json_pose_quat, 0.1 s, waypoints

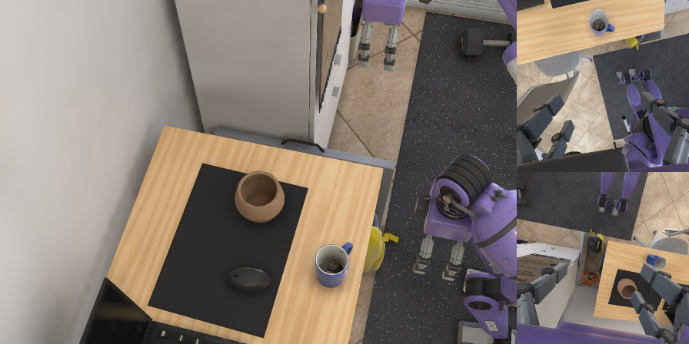R 536 -73 442, -6 5 -100, 3 100 5, 119. L 351 339 388, 0 0 -100, 0 -100 0, 128. Camera 484 937 1663, 17 -46 -87, -97 -25 -5
{"right": {"position": [0.536, -0.073, 0.442], "rotation": [0.029, -0.015, -0.999, -0.023], "gripper": 0.119}, "left": {"position": [0.351, 0.339, 0.388], "rotation": [0.000, -1.000, 0.000, 0.000], "gripper": 0.128}}

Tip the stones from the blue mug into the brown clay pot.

{"right": {"position": [0.535, -0.065, 0.430], "rotation": [0.054, -0.029, -0.997, -0.045], "gripper": 0.099}}
